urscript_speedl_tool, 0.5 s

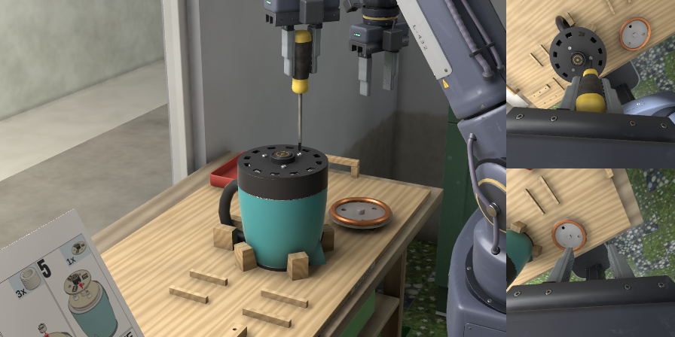R 228 399 1390, 0 100 0, 81 0 59, 50. L 71 306 1189, -2 100 1, 93 1 37, 29. Base. Camera 652, -1 38 93, 100 2 0

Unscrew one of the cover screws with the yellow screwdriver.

speedl(in_tool([0.000, 0.000, 0.000, 0.00, 0.00, 0.00]), a=5) # right
rq_move(139) # right
speedl(in_tool([0.002, -0.003, 0.004, -0.04, 0.02, 2.19]), a=5) # left
rq_move(255) # left
set_base([0.000, 0.000, 0.000])
